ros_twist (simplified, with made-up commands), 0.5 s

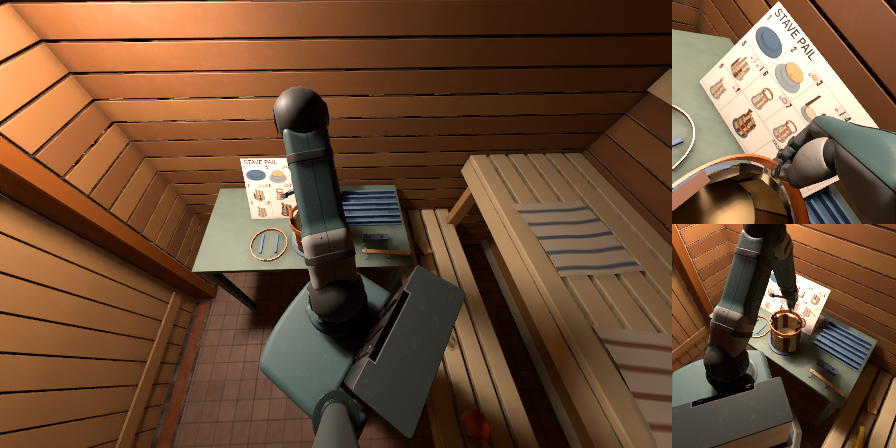R 452 -323 979, -13 8 -99, 77 -62 -15, 0, tips 14 42 124, 21 52 126, 8 53 124. Base. Head -55 56. Camera -20 114 1746, 32 -46 -83, -82 -57 0

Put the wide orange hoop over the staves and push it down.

twist: {linear: {x: -0.004, y: 0.007, z: -0.024}, angular: {x: 0.00, y: 0.00, z: 0.00}}
gripper: {position: 0.000}
thumb: {thumb_x: 0.000, thumb_y: 0.000, thumb_z: 0.000}
index: {index_x: 0.000, index_y: 0.000, index_z: 0.000}
middle: {middle_x: 0.000, middle_y: 0.000, middle_z: 0.000}
cmd_vel: {linear: {x: 0.000, y: 0.000}, angular: {z: 0.000}}
head: {pan: 0.00, tilt: 0.00}
